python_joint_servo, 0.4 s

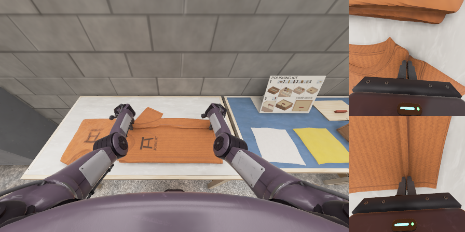R joints 45 -6 25 30 48 -61 -148, 598 -276 14, 1 1 -100, 100 0 1, 3. L joints 45 -1 24 29 42 -64 34, 597 328 14, 1 0 -100, 100 -1 1, 3. Torso joints 866. Base. Head 0 52. Camera 130 1 770, 61 0 -79, 0 -100 0
right.servo_j([0.778, -0.113, 0.432, 0.525, 0.835, -1.069, -2.588])
right.gripper.move(0.003)
left.servo_j([0.779, -0.019, 0.420, 0.502, 0.733, -1.113, 0.587])
left.gripper.move(0.003)
torso.move(0.866)
base.move(0.000, 0.000, 0.000)
head.move(0.001, 0.909)

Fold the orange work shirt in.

right.servo_j([0.661, -0.140, 0.332, 0.774, 0.927, -1.200, -2.660])
right.gripper.move(0.000)
left.servo_j([0.698, -0.056, 0.385, 0.713, 0.855, -1.204, 0.466])
left.gripper.move(0.000)
head.move(-0.002, 0.910)
